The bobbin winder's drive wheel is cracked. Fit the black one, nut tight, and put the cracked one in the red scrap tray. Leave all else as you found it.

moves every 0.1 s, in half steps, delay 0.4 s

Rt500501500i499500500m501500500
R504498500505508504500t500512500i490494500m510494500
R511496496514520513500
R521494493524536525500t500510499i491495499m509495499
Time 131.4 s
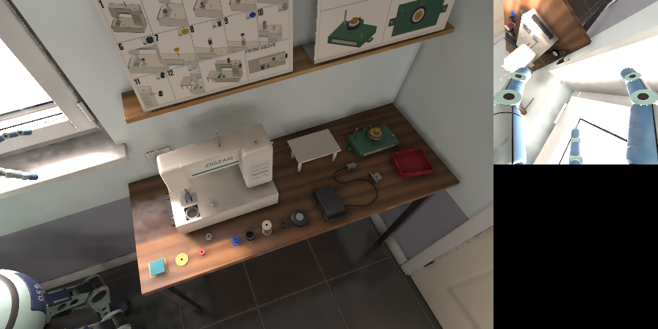C557 R329666368560570539436513576142t500418647i571541647m429541647e314563284

R532490489535552534500t500507499i491495499m509495499
R537488487542562538500t500506500i490495500m510495500
R538488485544568539500t500505500i490494500m510494500
R539488483544570539500t500506500i489494500m511494500
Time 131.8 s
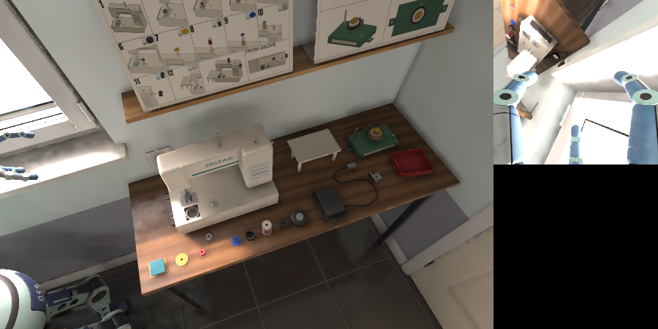C557 R331666367559572537447500585123t500430647i560535647m440535647e314563281

R541488484546570538500t500507500i490494500m510494500
R539488483545570535500t500508500i496497500m504497500
R539486483545572535500t500508500i496497500m504497500
R538488485545572535500t500509500i496498500m504498500
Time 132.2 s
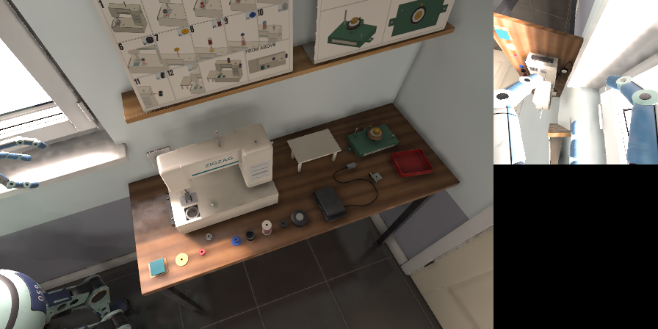C557 R339663364554577533499462592101t500437647i549528647m451528647e314563274

R539488483546572533500t500509500
R541486484547572531500t500508500i485492498m515492498
R539486483545572531500t500503500i499499500m501499500
R539488483545572531500i502501500m498501500
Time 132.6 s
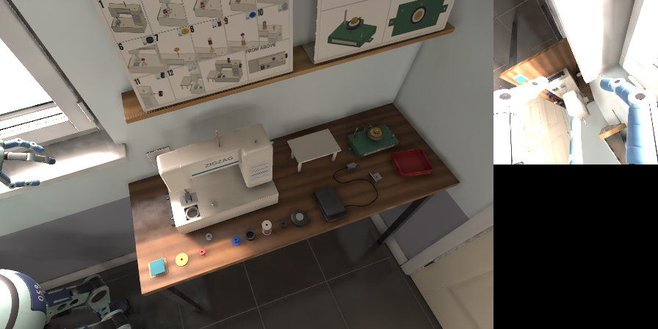C557 R348661360550581532556442559084t500448646i542524647m458524647e310563267

R539488483547574531500
R540486482547574531500
R540486482548572530500
R540486482549572528500
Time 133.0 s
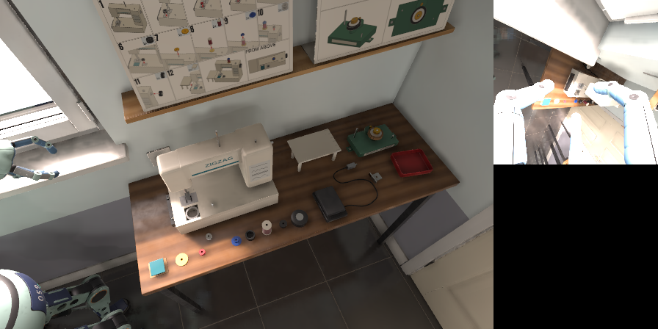C557 R356658357548581533586450499072t500454647i537521646m463521646e305563264

R539488483549572528500
R536488484545566526500
R532490484541556522500
R524492487532542517500
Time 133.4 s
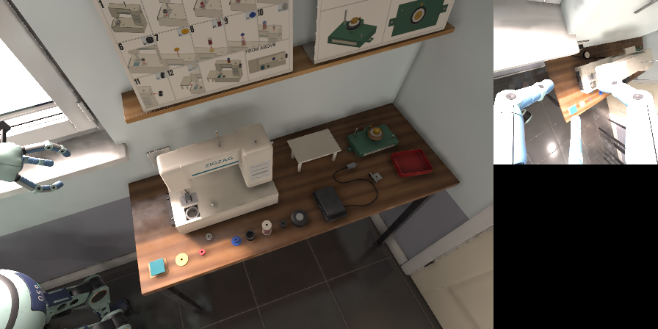C557 R365655353548580536577482439076t500454647i540523646m460523646e300563263

R518494491522530510500
R511496496513518506500
hold
hold
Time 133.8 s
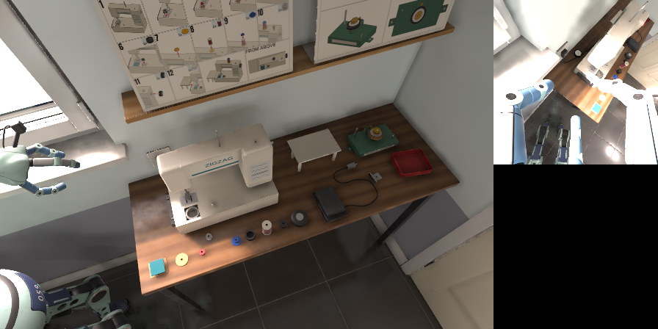C557 R372653350550578539545516412076t500454647i540523646m460523646e296563263

R502500501t500501500i499499500m501499500
R509510509497500501500t500505500i496497500m504497500
R517522519495500502500
R531536533491500505500t500505500i496498500m504498500
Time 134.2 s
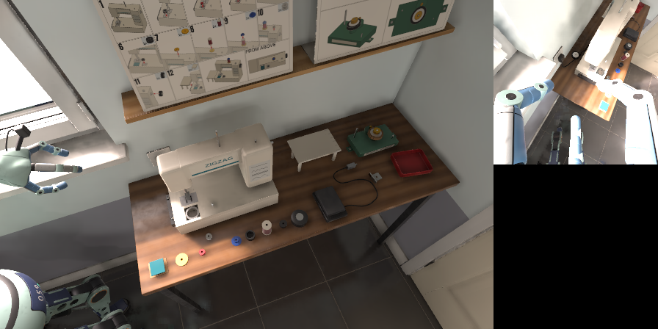C557 R373652350551577540537522410076t500454647i540523646m460523646e295563264

R540546541490500506500t500505500i496498500m504498500
R544554548489500504500t500505500i496498500m504498500
R545556549489500504500t500505500i496498500m504498500
R544556548489500504500t500505500i496498500m504498500
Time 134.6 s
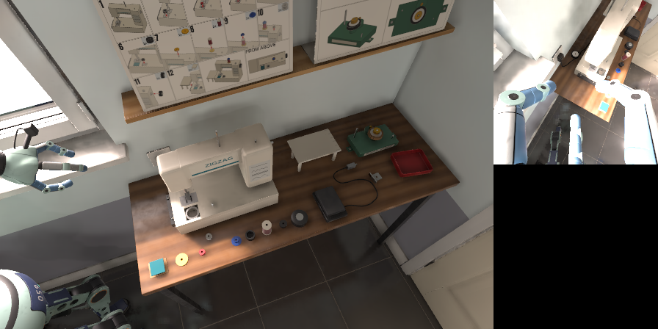C557 R377657354549579537536520409068t500458647i536521646m464521646e301562272

R543556545490500502500t500505500i496498500m504498500
R543556545492498503500t500505500i496498500m504498500
R542556542492498503500t500505500i496498500m504498500
R542554542493500501500t500505500i496498500m504498500
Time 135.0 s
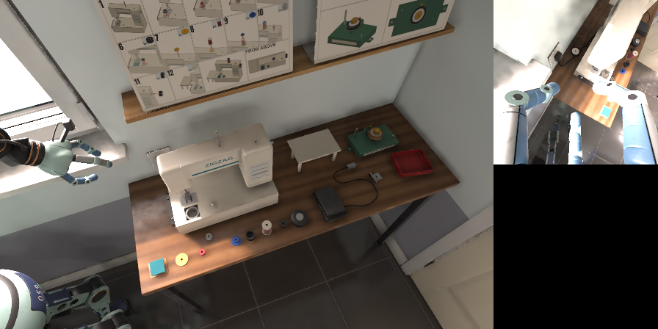C557 R387669364546584529535513407057t500464647i532519646m468519646e316564290

R540548541494502499500t500505500i496498500m504498500
R542544542494502499500t500505500i496498500m504498500
R542540542494502499500t500505500i496498500m504498500
R544536541494504499500t500505500i496498500m504498500
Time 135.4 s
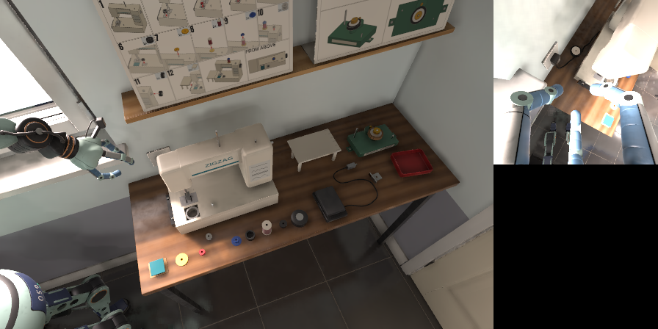C557 R396681373544587524536508407046t500471647i528516646m472516646e328570306

R544534539495506497500t500505500i496497500m504497500
R544536537495506496500t500505500i496497500m504497500
R544538532495504496500t500505500i496497500m504497500
R545540526495504496500t500505500i496498500m504498500
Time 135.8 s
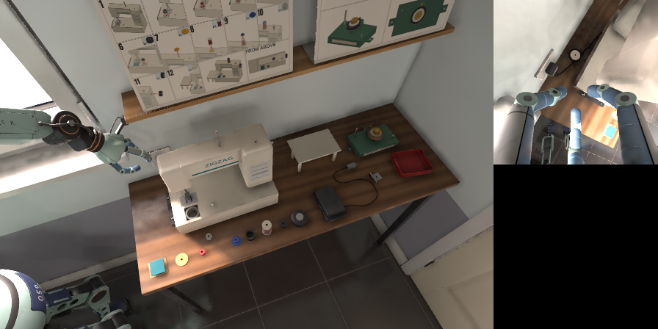C557 R405690382544588518534502406035t500477647i523514646m477514646e337578318

R547544523497504496500t500505500i496498500m504498500
R547546518500502496500t500505500i496498500m504498500
R545546517502498496500t500505500i496498500m504498500
R541540515504498497500t500505500i496498500m504498500
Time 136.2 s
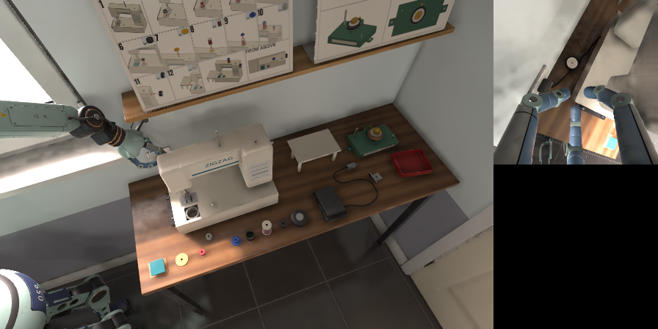C557 R415699389547587513530498405024t500483647i519511646m481511646e344588328

R536532513504498497500t500505500i496497500m504497500
R528522511504498497500t500505500i496497500m504497500
R518512509504498497500t500505500i496497500m504497500
R509504504503498499500i495498500m505498500
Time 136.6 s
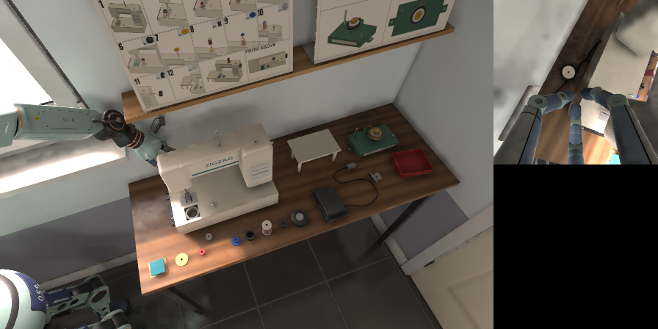C557 R424709393548587513529498404013t500489647i514508647m486508647e351598334

Ri495498500m505498500
R500500500i495497500m505497500
Ri494497499m506497499
Rt500505498i495497497m505497497
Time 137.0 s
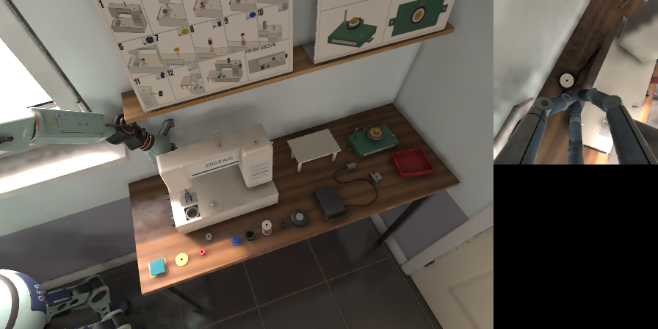C557 R429712395549586515531499405003t500495647i510506647m490506647e354602335

Ri494496496m506496496
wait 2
R504508502499500502500t500505497
R509516504499500506500
R516528508499502511500
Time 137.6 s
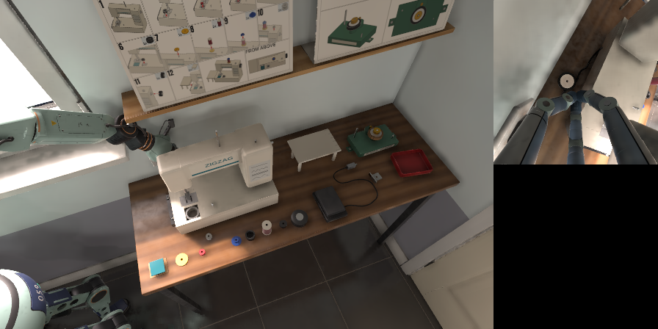C557 R429712395549586515531499405000t500495648i507505647m493505647e354602335

R522538510498502513500t500504498i495497497m505497497
R523546511498500513500
R523548513500498513500
R522550515502498514500
R519552516503498512500i495497497m505497497
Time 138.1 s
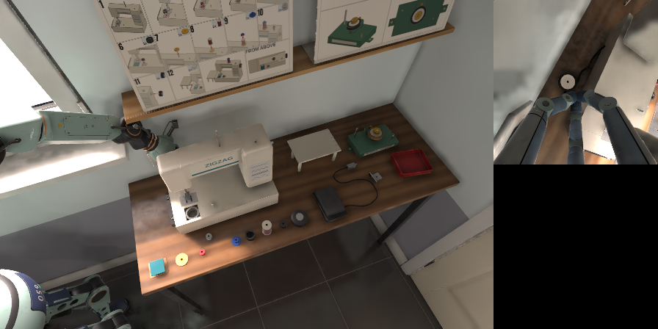C557 R431716396544588514530500405000t500495647i507505647m493505647e358608337

R514548513504498511500
R508540511505498509500
R504532506i496498497m505498497
R503526504504500502500
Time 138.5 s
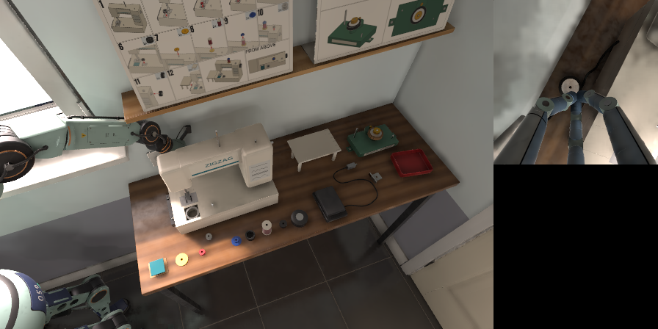C557 R436727399535593514530503405000t500495647i507505647m493505647e364620340

R501518503t500503497m504498497
R500514500t500503498
R499508502t500503498
R500506500
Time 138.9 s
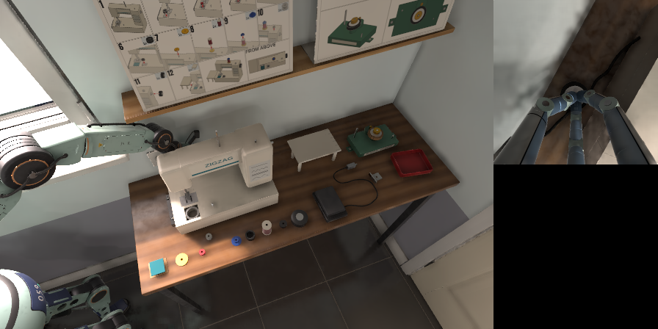C557 R437736401530594516531507405000t500495647i507505647m493505647e367628341

hold
R500502500
Rt500503498
hold
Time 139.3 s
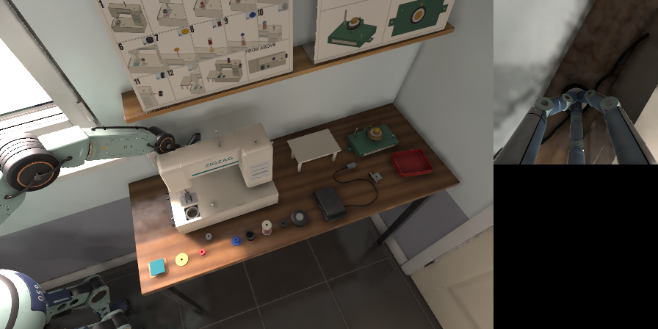C557 R437738401530594517531508405000t500495646i507505646m493505646e367629341

hold
R502502501
R504504500
R508506502501500498500
R512506503501500494500t500503499m503499499
R516504503500502491500
R520504505501502489500t500503498
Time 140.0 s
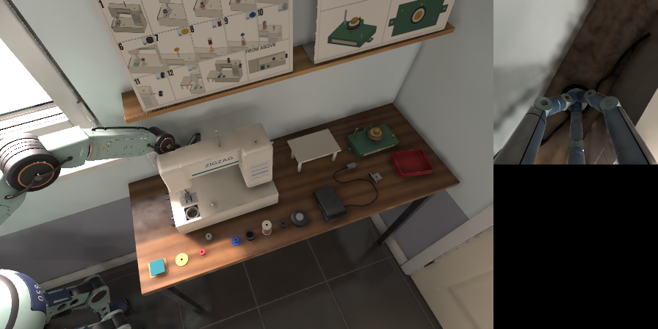C557 R438738401530594517531508405000t500494646i507505646m493505646e368629341

R525506508502504486500
R529506509502504486500t500502498
R531504508502504486500
R534504508502504483500
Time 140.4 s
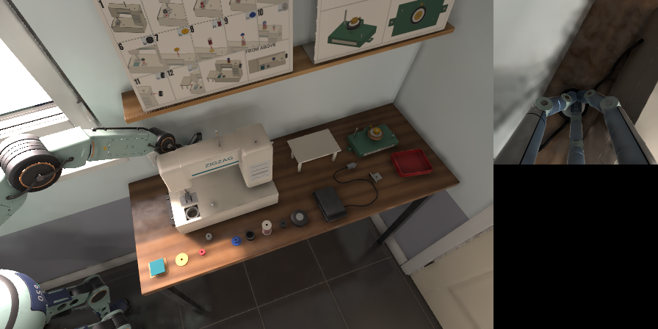C557 R441738402535592518531507405000t500494646i507505646m493505646e368631342

R533504509503504484500
R533500509503504484500
R535498510504504482500
R533500509505504485500
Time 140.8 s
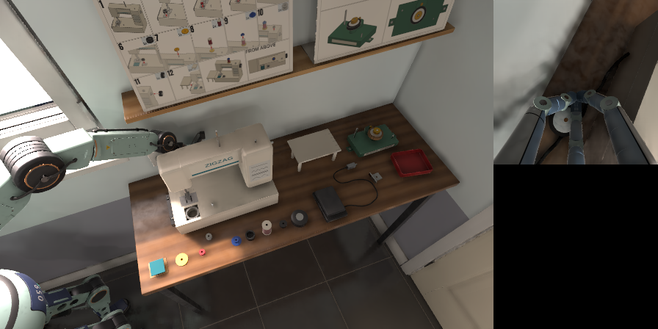C557 R447739404546587518529505404000t500494646i507505646m493505646e368634343

R533500509504504487500
R533502509502502486500
R533500509504502487500t500503499
R533500509503502488500
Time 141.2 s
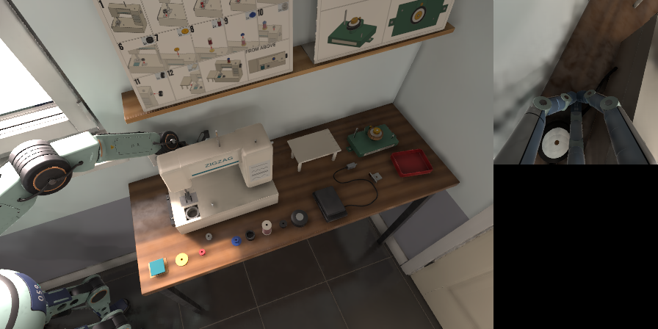C557 R455739406555581519526505404000t500494646i507505646m493505646e369639343

R529500509503502490500
R523502507502500492500
R519500507503500495500
R513500504502500496500
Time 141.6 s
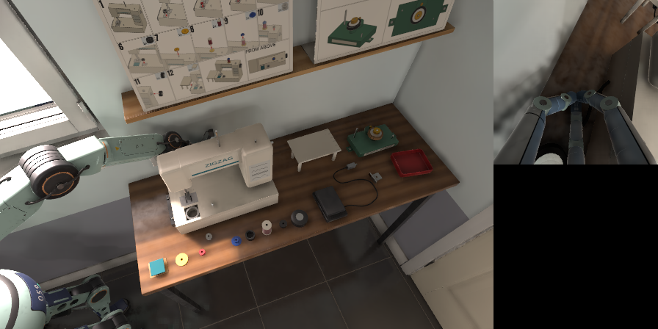C557 R462739408563575520525505403000t500494646i507505646m493505646e370646344

R505500503
hold
hold
hold
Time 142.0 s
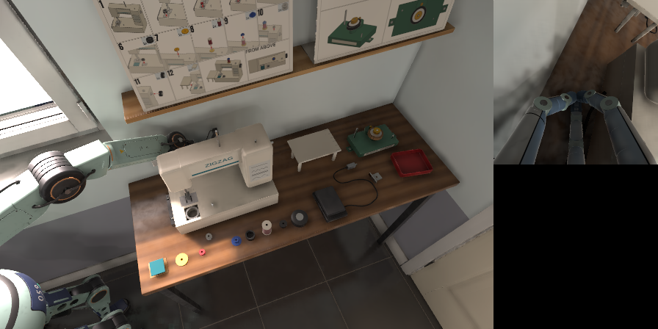C557 R466739410566572521525505403000t500494646i507505646m493505646e370651344

R495492497499500502500
R487484494500502504500
R473482491502504510500
R460484487506506516500
R454490485506508520500
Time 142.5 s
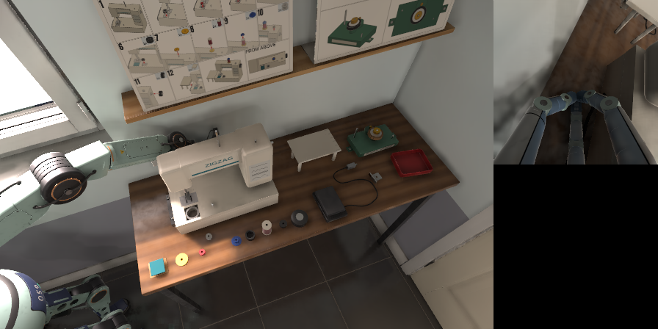C557 R466738410566573521525505403000t500494646i507505646m493505646e370650344

R454496485507510523500
R456500485507512523500
R458500486507512523500
R460500487508512524500m504498498
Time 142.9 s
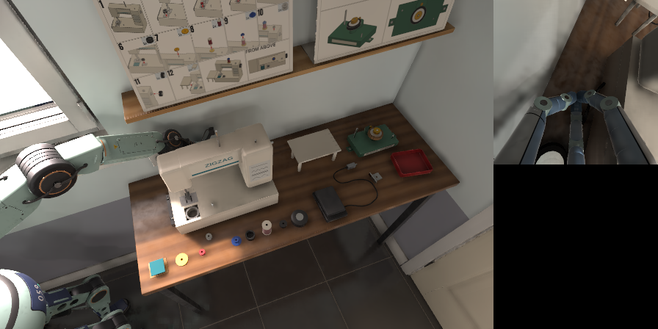C557 R458735407559578521520510403000t500494646i507505646m493505646e369639343

R460500487507514523500
R461502488506514520500
R459504489506514520500
R467506491506512516500
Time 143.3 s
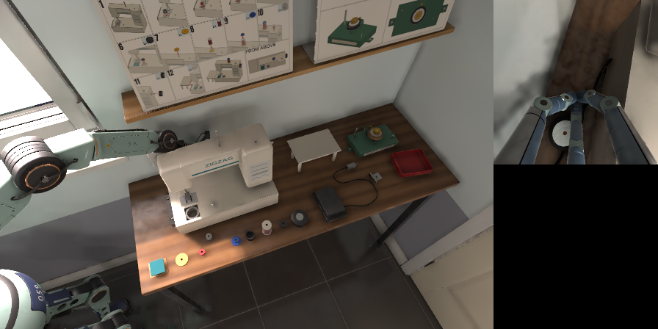C557 R449735404547586521509518402000t500494646i507505646m493505646e368631342

R475508492503508512500
R487512496501506507500
R495512497
R498510499
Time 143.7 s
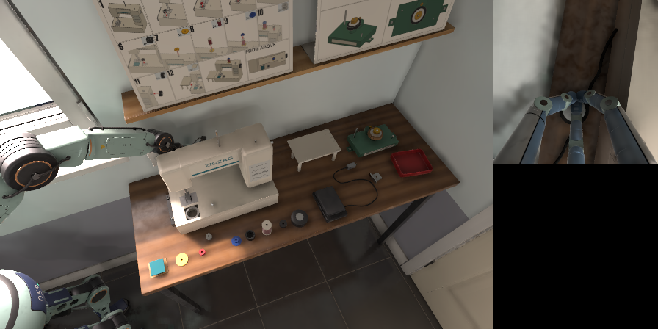C557 R440736402537591520496523403000t500494646i507505646m493505646e367627341

R498506499
R500504500502500501500i495497498
hold
hold
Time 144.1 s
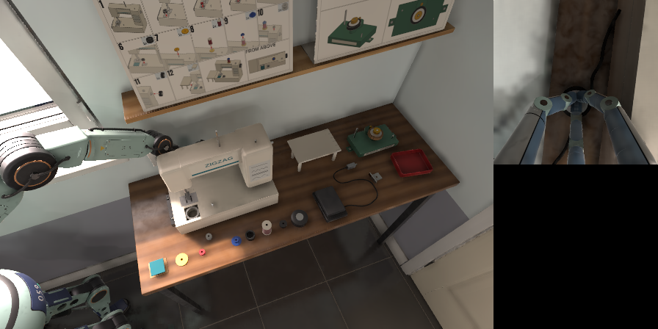C557 R439738401535592519493523403000t500494646i507505646m493505646e367627341

hold
R502502501
R505502503498498499500
R509504504499498497500
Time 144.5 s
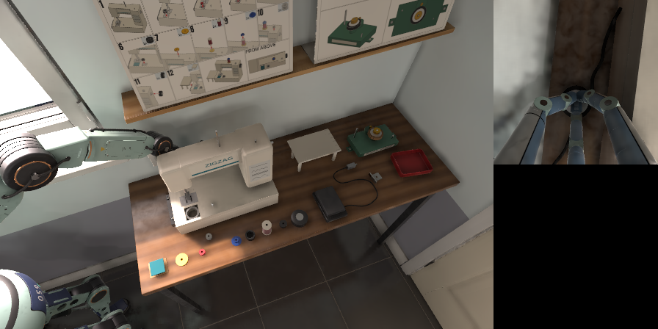C557 R438738401535592520493524403000t500494646i507504647m494505646e367627341

R513504506500498496500
R515502505498496495500m503499499
R517502506499496493500
R515504505499496493500
R515504505499494493500
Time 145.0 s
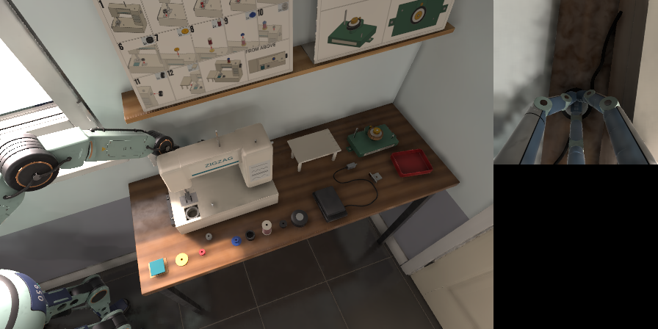C557 R440738402536591520494524403000t500494646i507504647m494505646e367629341

R513502504498496495500
R512504503498496495500m502499499
R509504504498496495500
hold
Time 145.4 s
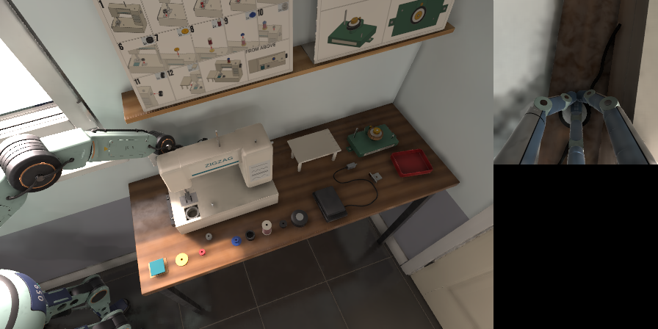C557 R443738403540590521499523403000t500494646i507504647m494505646e368631341

R504502502
Rt500502498
hold
hold
